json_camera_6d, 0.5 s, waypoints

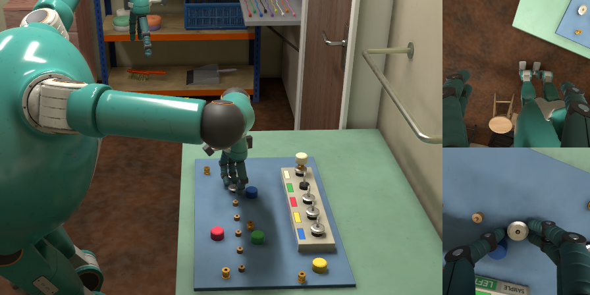R 35 96 1566, 1 88 48, -39 -44 81, 33, tips 0 -26 145, 12 25 147, -12 25 147. L -222 -291 1690, 0 87 49, 33 46 -82, 126, tips 0 75 145, 12 -74 147, -12 -74 147. Base. Camera 880, 0 -87 -49
{"right": {"position": [0.035, 0.096, 1.566], "rotation": [-0.921, 0.191, -0.341, -0.391, -0.439, 0.809], "gripper": 0.033, "thumb": [0.000, -0.026, 0.145], "index": [0.012, 0.025, 0.147], "middle": [-0.012, 0.025, 0.147]}, "left": {"position": [-0.222, -0.291, 1.690], "rotation": [0.943, -0.165, 0.290, 0.334, 0.458, -0.824], "gripper": 0.126, "thumb": [0.000, 0.075, 0.145], "index": [0.012, -0.074, 0.147], "middle": [-0.012, -0.074, 0.147]}, "base": [0.000, 0.000, 0.000]}

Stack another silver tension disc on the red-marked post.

{"right": {"position": [0.035, 0.098, 1.567], "rotation": [-0.921, 0.193, -0.340, -0.391, -0.439, 0.809], "gripper": 0.022, "thumb": [0.000, -0.020, 0.145], "index": [0.012, 0.018, 0.147], "middle": [-0.012, 0.018, 0.146]}, "left": {"position": [-0.223, -0.292, 1.690], "rotation": [0.943, -0.165, 0.290, 0.334, 0.458, -0.824], "gripper": 0.126, "thumb": [0.000, 0.075, 0.145], "index": [0.012, -0.074, 0.147], "middle": [-0.012, -0.074, 0.147]}, "base": [-0.001, 0.000, 0.000]}
